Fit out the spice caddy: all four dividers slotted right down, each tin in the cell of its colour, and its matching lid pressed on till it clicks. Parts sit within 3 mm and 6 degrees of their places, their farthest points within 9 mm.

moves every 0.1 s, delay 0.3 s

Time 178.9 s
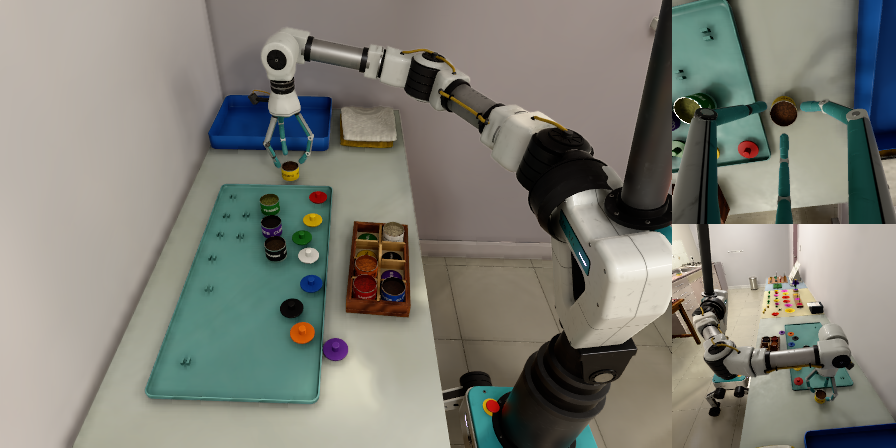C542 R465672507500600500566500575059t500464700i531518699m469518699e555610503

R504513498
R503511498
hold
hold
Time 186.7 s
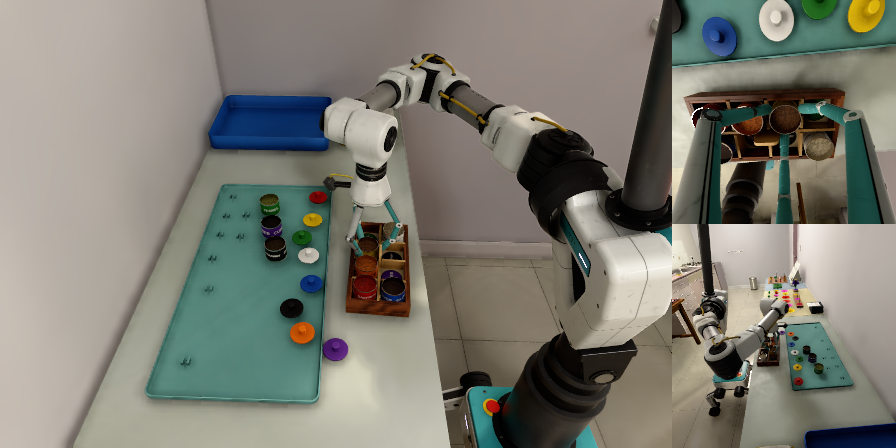C542 R517676425501600502560498580047t500472699i526516699m473516699e555611503

R501499499
R501496499
R501490499
R498483501
R492478505
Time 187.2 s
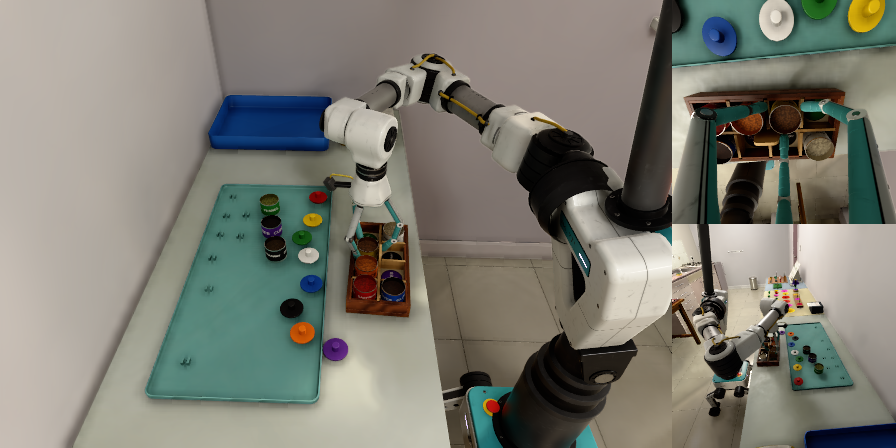C542 R517676425501600502559498580058t500465699i531518699m470518699e555611503

R481478512500503500500
R468482522500508500500
R456489531500513500500e504498502
R449494536500516501500e503497501
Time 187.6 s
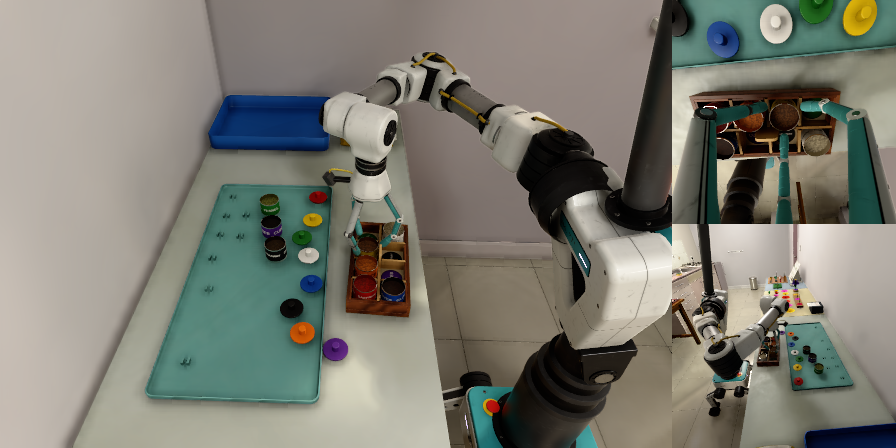C542 R517673425501600502559498580058t500465699i531517699m470518699e555610503

R446497539500518501500
R445498540500519501500
R444498540500520501500
R444499540501520501500
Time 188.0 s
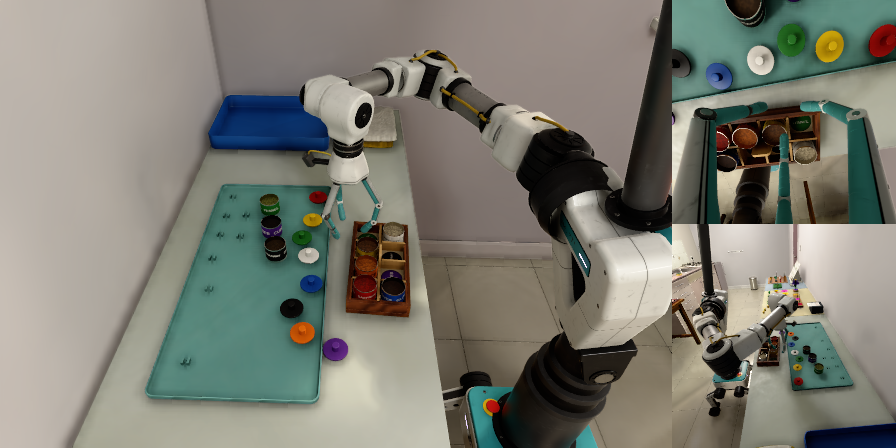C542 R506668432502600501566498575058t500465699i531517699m470518699e555609503

R444498540501520502500
R444499540501520502500
R445500539500519502500
R446501538500517502500
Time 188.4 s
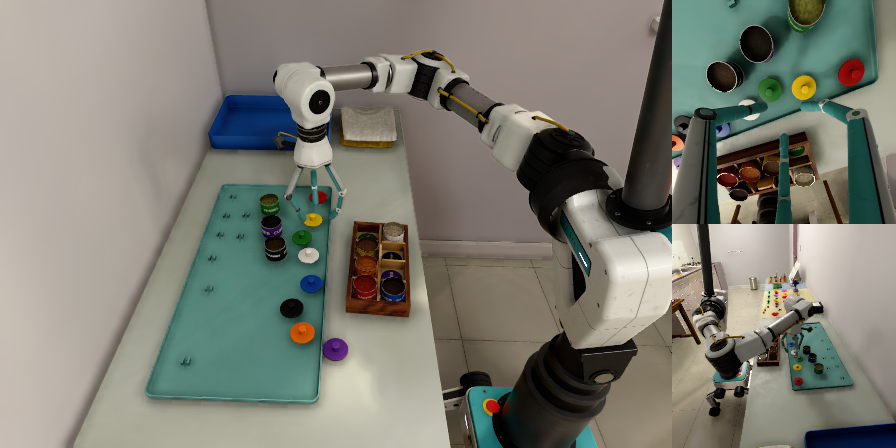C542 R486668447502600500582498557058t500465699i531517699m470518699e553609502

R453504534501513501500
R464508526501508501500
R476509517
R488508509
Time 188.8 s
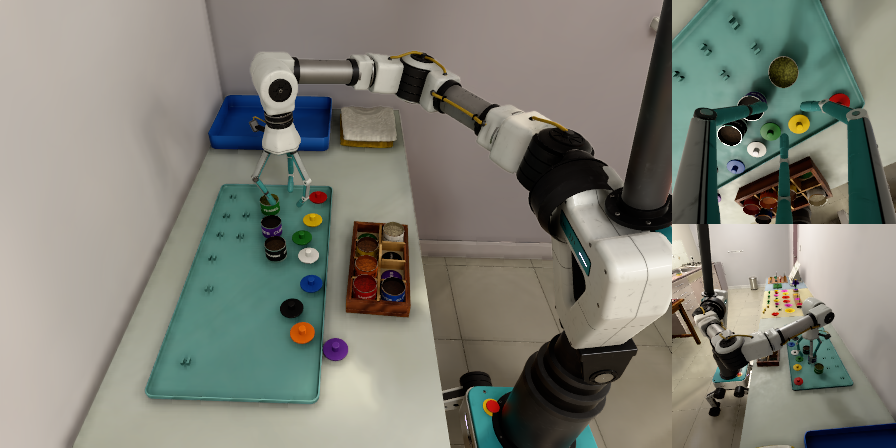C542 R467668459501600499592499538058t500465699i531517699m470518699e546609497

R495504503
hold
hold
hold
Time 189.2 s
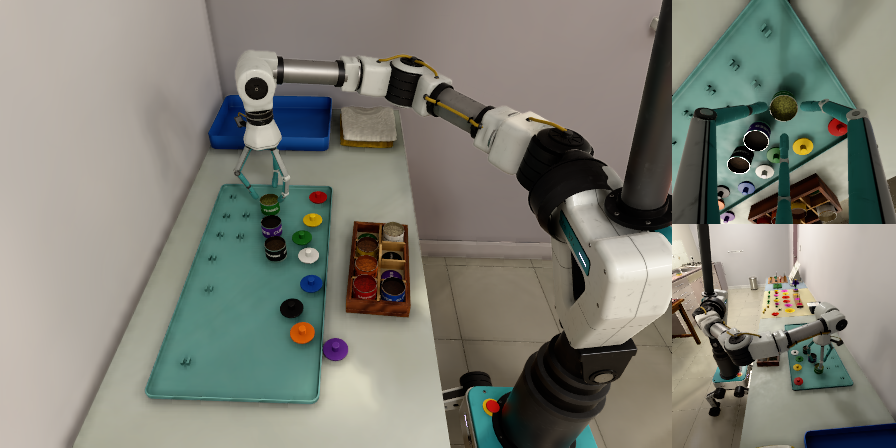C542 R457671467501600500595499532058t500465699i531517699m470518699e541610494

hold
R501502499t500498500i501501500m499500500e500499500
R501506500
R500510500
R500512500t500500501
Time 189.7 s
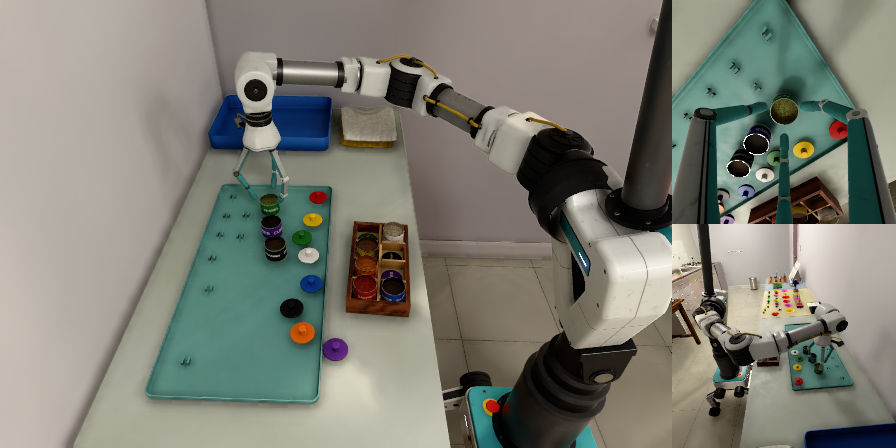C542 R457672467500600500595500532058t500465699i531517699m470518699e541610494

R500512500
R500510500
hold
R501502499
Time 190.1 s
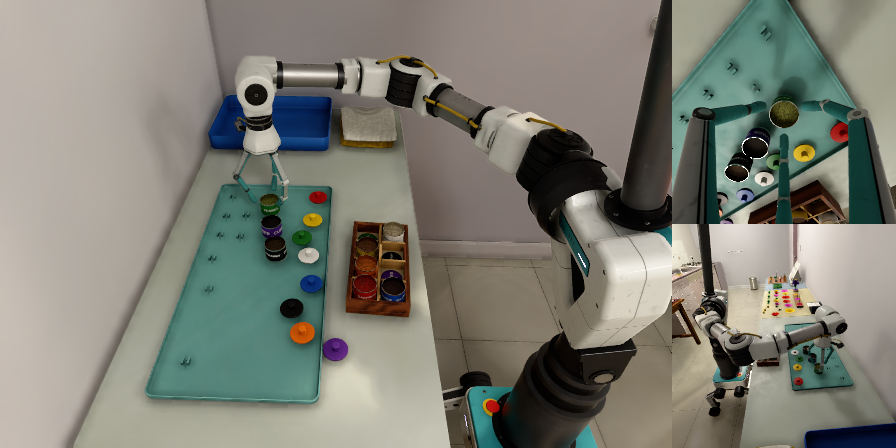C542 R456675467500600500595500532060t500463699i532518699m469518699e541610494

hold
hold
hold
Rt500506500i496498501m504498501
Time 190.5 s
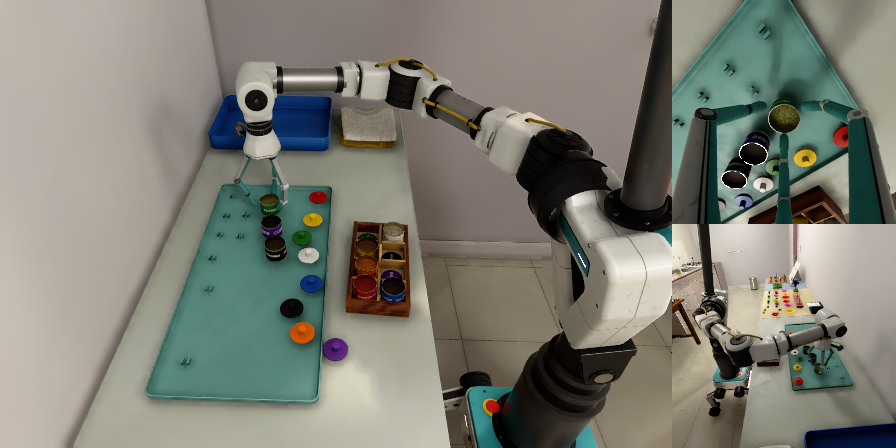C542 R456677467500600500595500532060t500463700i532518699m469518699e541611494

hold
Rt500506499i496498500m504498500
Rt500506500i495497500m505497500
Rt500505500i495497500m505497500
Rt500505500i495497500
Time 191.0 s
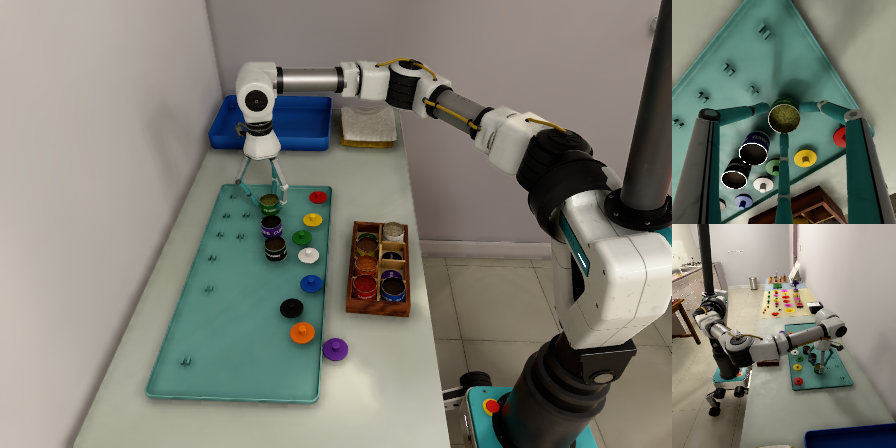C542 R456678467500600500595500532051t500469700i528516700m472516700e541611494

Rt500504498i494497498m505497498
R501499499t500511496i485491495m515491495
Rt500518494i476486491m524486491
Rt500519494i475485491m525486491
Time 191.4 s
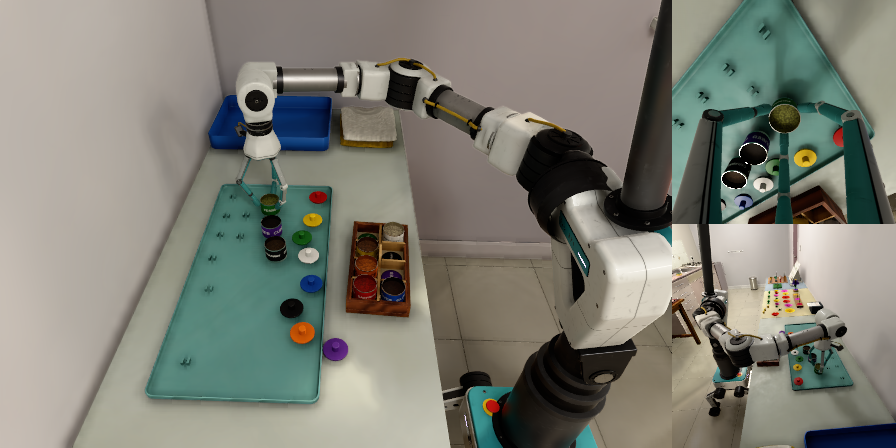C542 R456677467500600500595500532046t500472700i526515700m474515700e541611494

R502496499t500519495
R502490499
R504479498
R507466496t500518495
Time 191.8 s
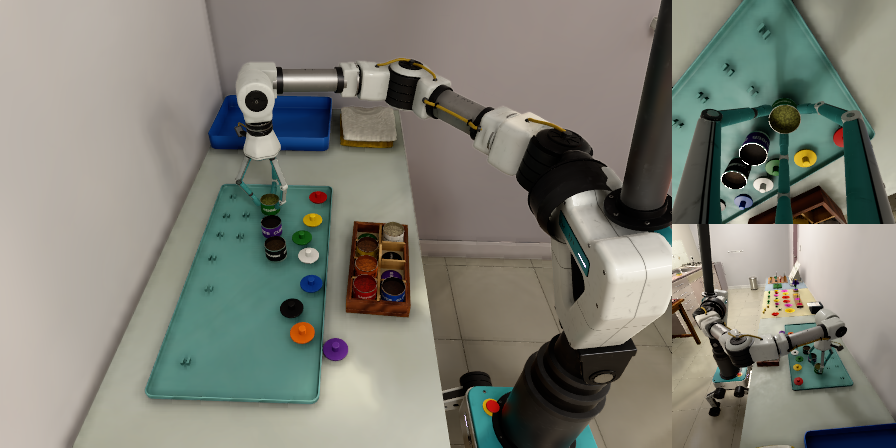C542 R456678467500600500595500532042t500474698i524515699m475515699e541611494

R515456492
R527451487
R540455481
R550463476
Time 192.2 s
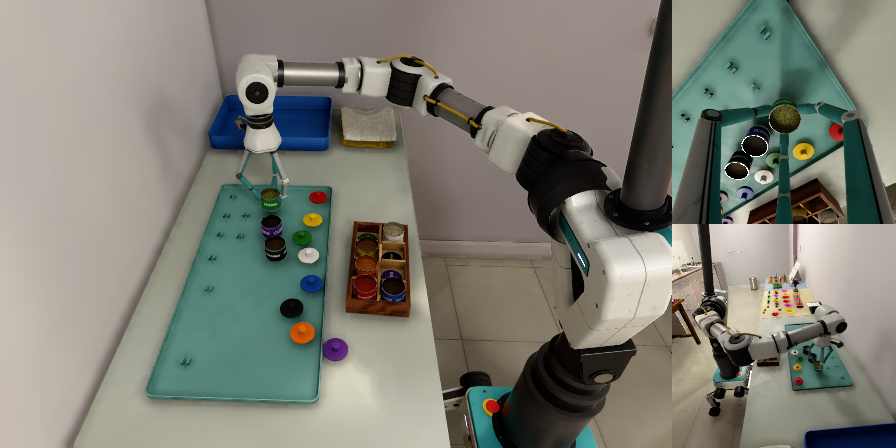C542 R457671467500600500595500532042t500474698i524515699m475515699e542610494

R557474473
R562485472500500499500
R564492471500500498500e530500517
R564496471
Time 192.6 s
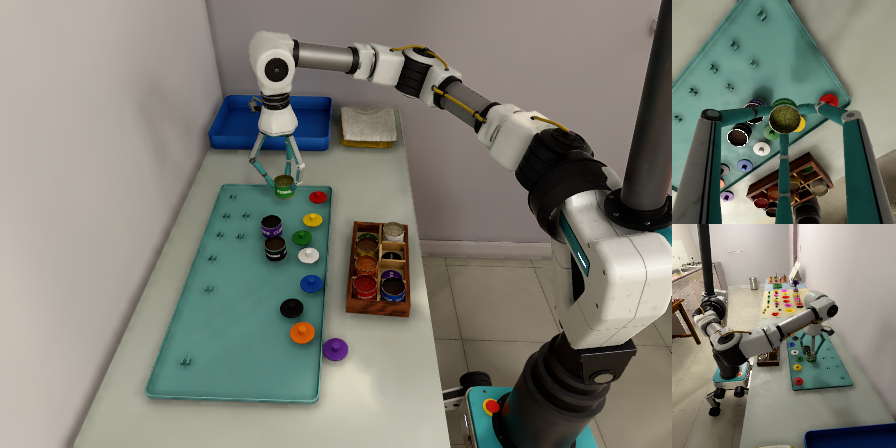C542 R469658461500600500595500532042t500474698i524515699m475515699e547606498

R564497470
R564499470
R563500470
R562502471500500498500
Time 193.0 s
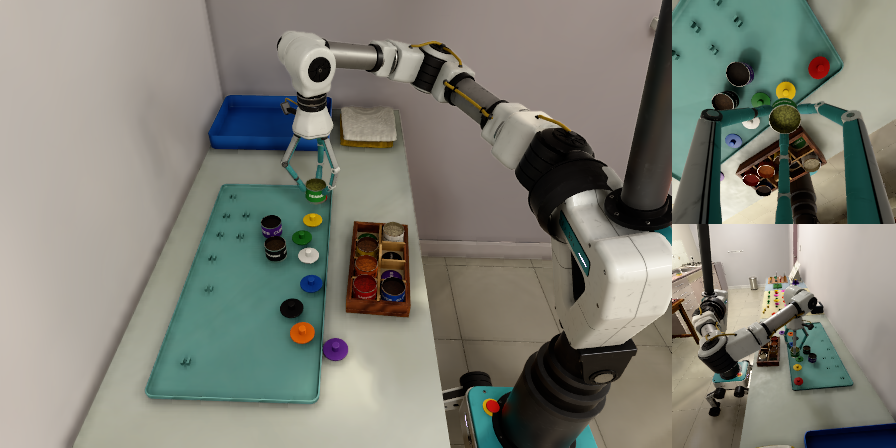C542 R489655453500600501595500532042t500474698i524515699m475515699e557605503

R554505475
R542509481
R527510487
R515509493
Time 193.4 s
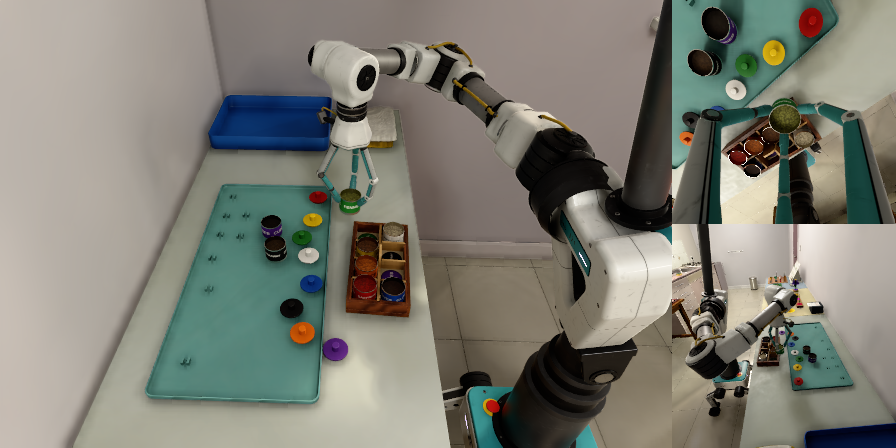C542 R509656444501600501595499532042t500474698i524515699m475515699e564606507

R506505496
hold
hold
Rt500517496i476484491m525486491
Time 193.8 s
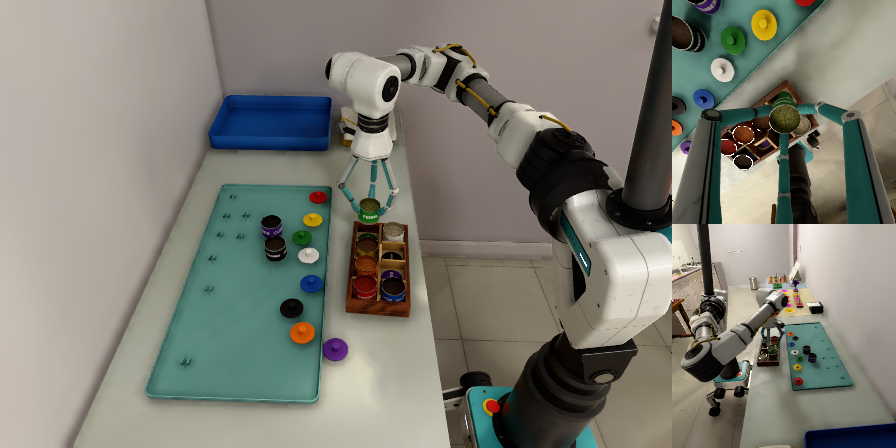C542 R518659440502600501595498532042t500474698i524515699m475515699e567608508

hold
hold
R501504499
R500510499
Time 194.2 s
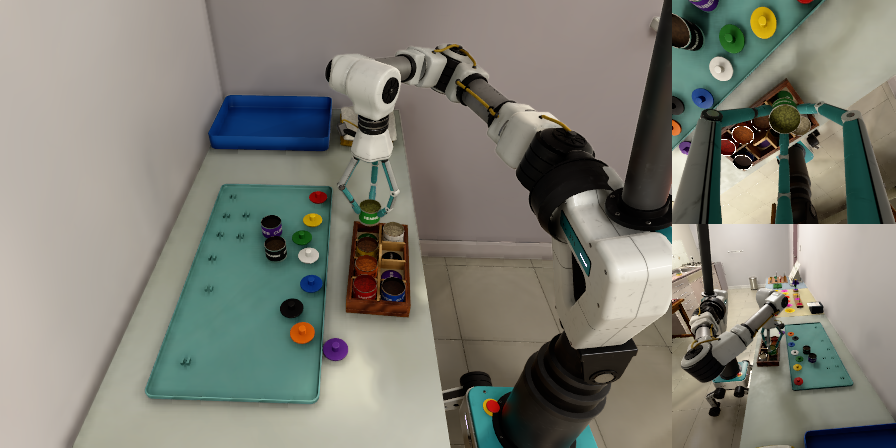C542 R518660440502600501595498532042t500474698i524515699m475515699e568608509

R500521499
R500530499
R501534499e509509504
R501532499500500501500e509506503
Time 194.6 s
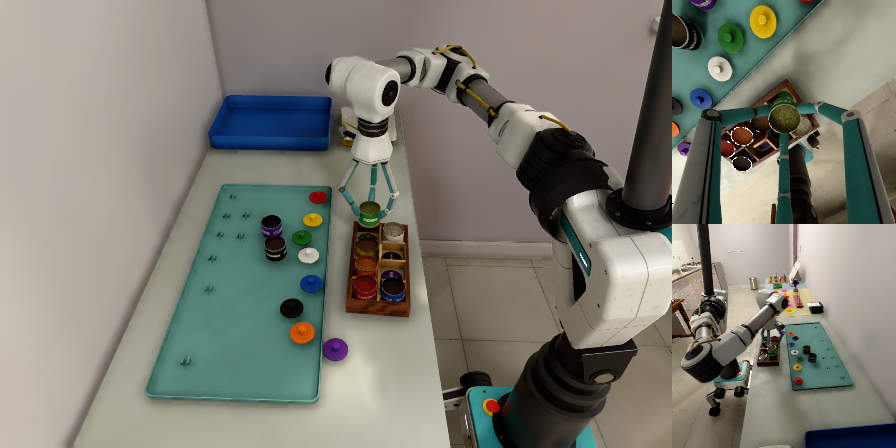C542 R518661440502600501595498532042t500473699i525514699m476514699e568608509

R501525499
R501517499i475486491m524486492
R501509499
R501504499
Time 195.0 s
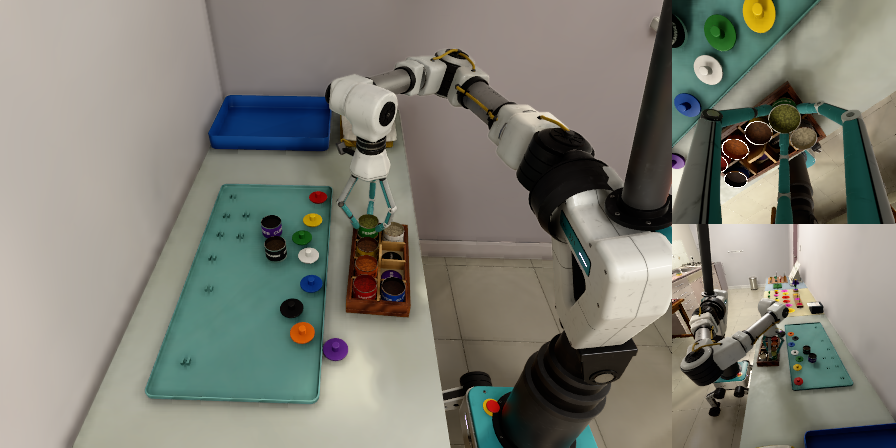C542 R518672440502600501595498532042t500473699i525514699m476514699e569611509

hold
hold
Rt500513497i481489494m519490494
Rt500505499i494496498m506497498
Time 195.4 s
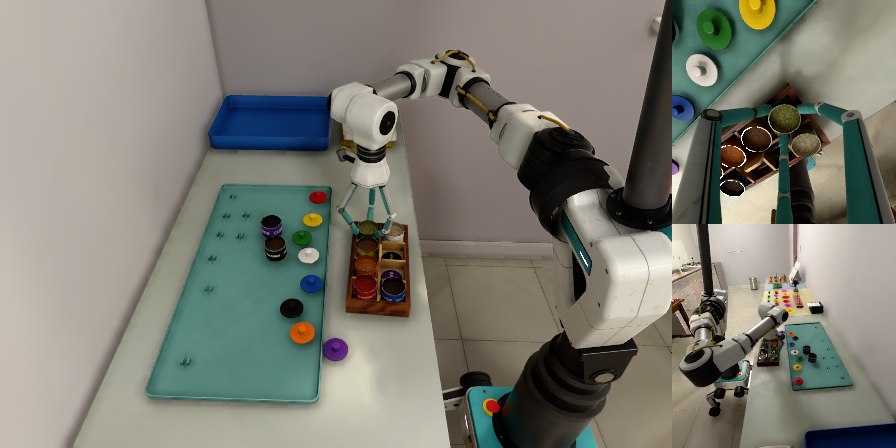C542 R518676440502600501595498532042t500473698i524514699m476514699e570612510

Rt500499500i501500500m499500500
Rt500499500i501501500m499501500
Rt500498500i501501500m499501500
Rt500498500i501501500m498501500
Rt500494500i505503500m495502500
Rm496502500
hold
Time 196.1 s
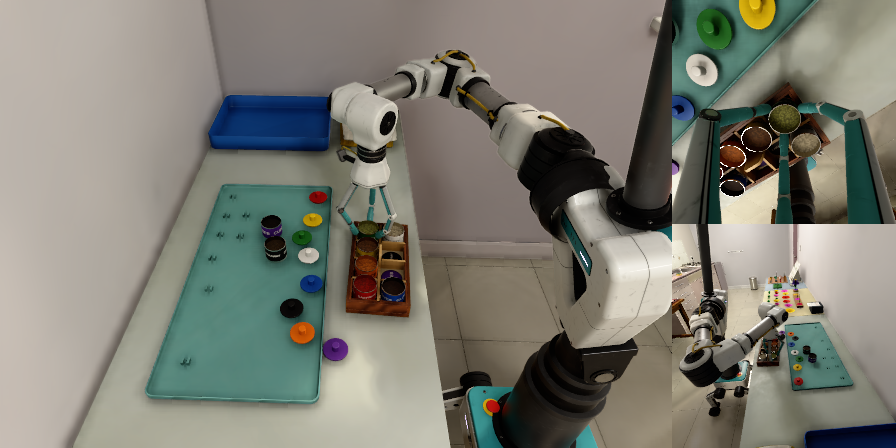C542 R518676440502600501595498532047t500471699i526515699m474515699e570612510

Rt500498500i501500500
R501497499t500499501
R501492499
R499485499
R490479500
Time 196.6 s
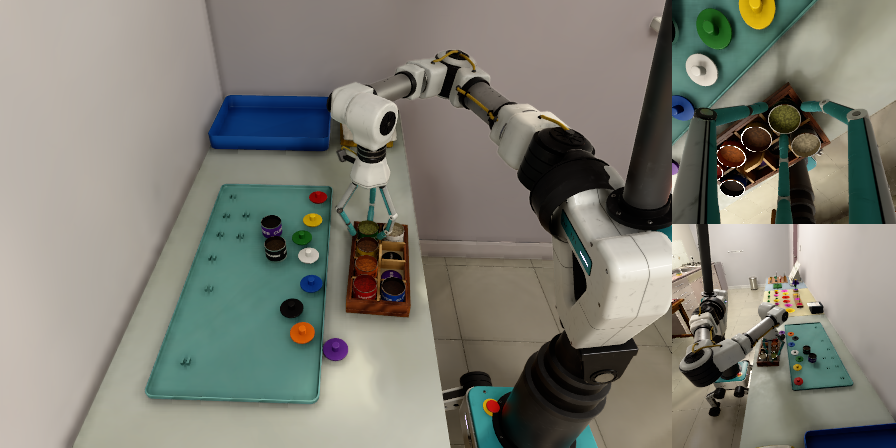C542 R518676440502600501595498532058t500465699i531518699m469517699e570612510

R478477502
R460481504500499500500
R444487506500497500500
R433493507500496501500
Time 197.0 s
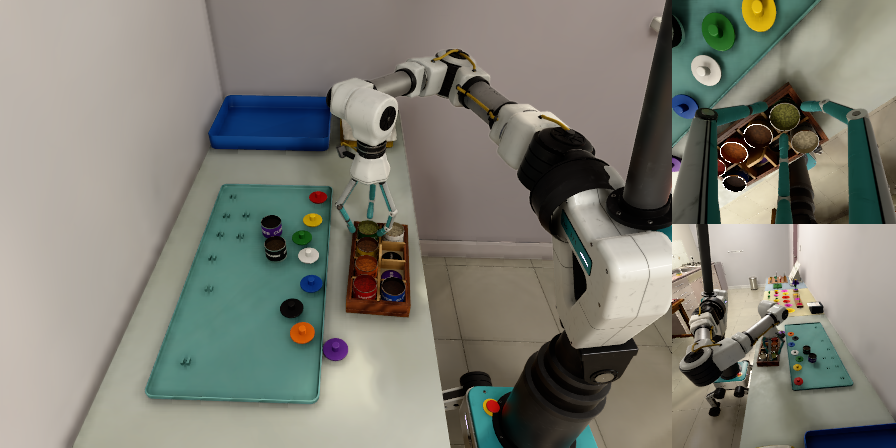C542 R518673440502600500595498532058t500464700i531518699m469518699e569611509

R427497507500496501500e461496481
R426498508500496502500e460495478
R426498508e460495476
R426499508500497502500e460497474
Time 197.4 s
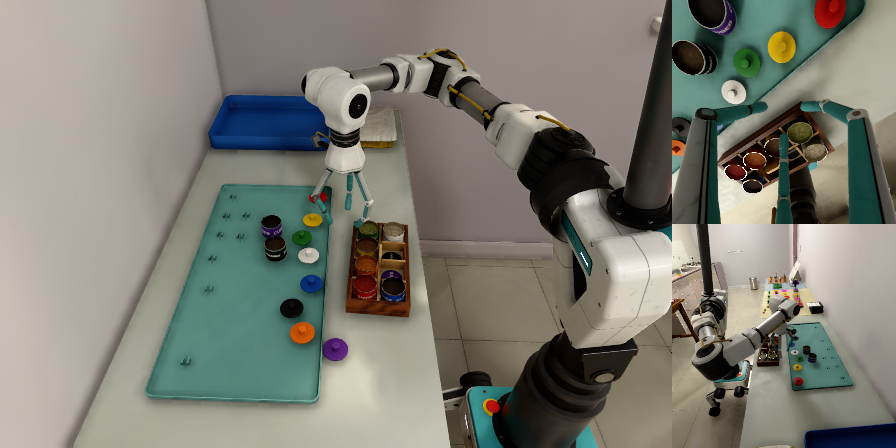C542 R502668442502600500594498534058t500464700i531518699m469518699e560610505

R429502508501497502500
R441506506501497502500
R457509504
R475509502
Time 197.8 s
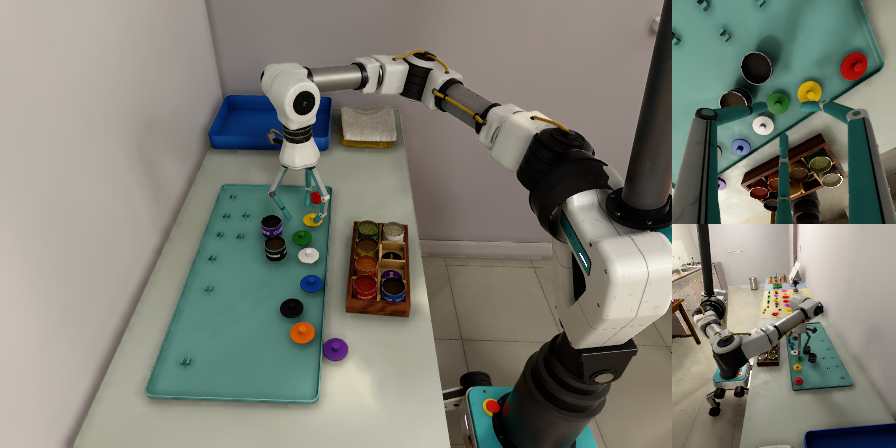C542 R478668444502600499593499537058t500464700i531518699m469518699e547608498

R488507501
hold
hold
hold
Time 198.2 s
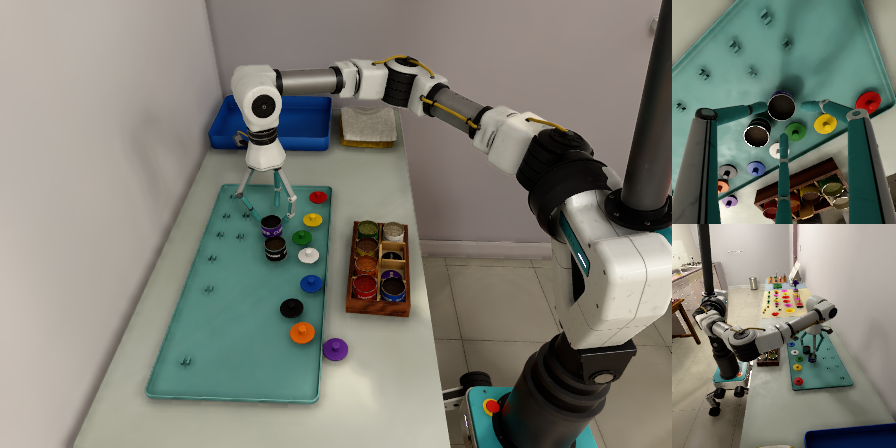C542 R461670446501600500592499540058t500464700i531518699m469518699e538608490

hold
R501503499t500499500i501501500m499501501
R501506499
R501511499
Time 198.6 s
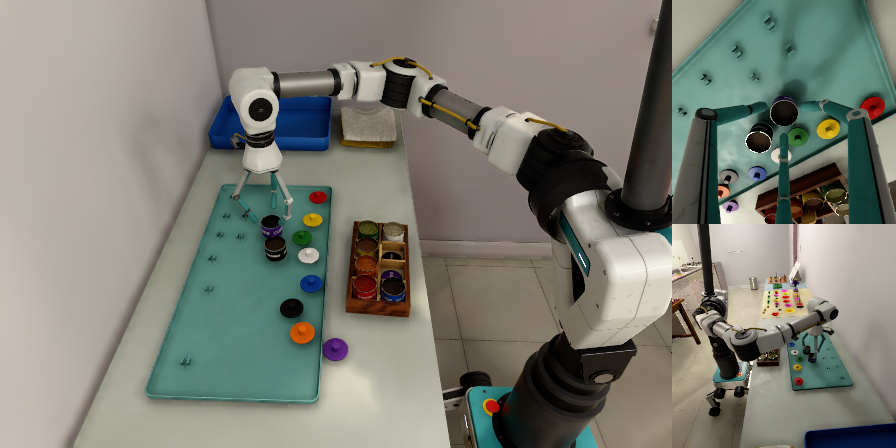C542 R460672446500600500592500540058t500464700i531518699m469518699e537609490

R500512500
R500512500
R500509499
R501506499
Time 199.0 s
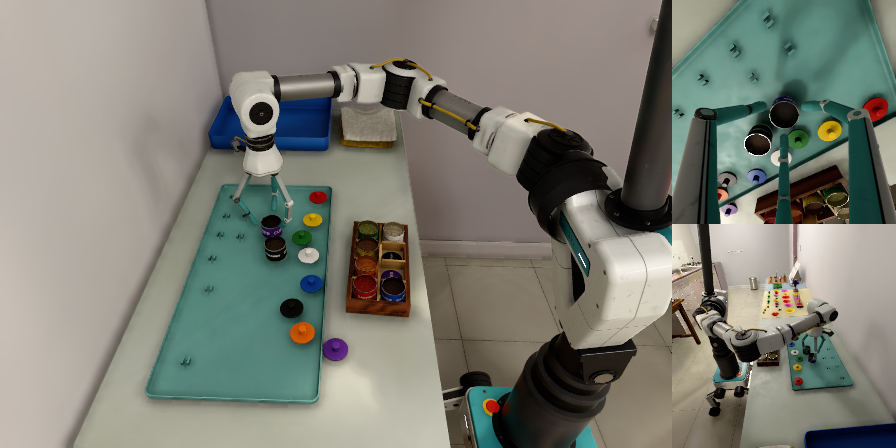C542 R460674446500600500592500540060t500464700i532519699m468518700e537610490

hold
hold
hold
hold
